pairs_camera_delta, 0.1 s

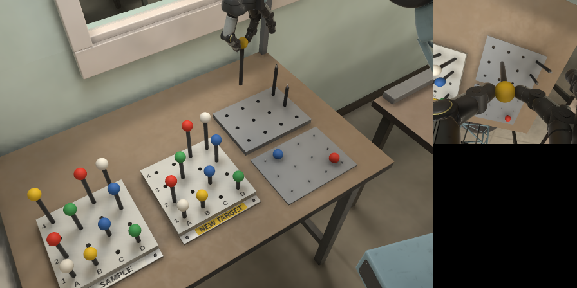R 73 -291 1093, 5 62 78, 67 -60 43, 24, tips 0 -25 175, 30 95 176, 0 23 177, -30 96 176. Base. Camera 1762, -2 -65 -76

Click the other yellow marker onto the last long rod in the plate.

position x=-38 y=+13 z=-37 rotation rx=+0.0 ry=-1.6 rz=-2.0 grip=-15 thumb thumb_x=+0 thumb_y=+21 thumb_z=-8 index index_x=+0 index_y=+0 index_z=+0 middle middle_x=+0 middle_y=-31 middle_z=-14 ring ring_x=+0 ring_y=+0 ring_z=+0 | base forward=+0 left=+0 turn_left=+0.0
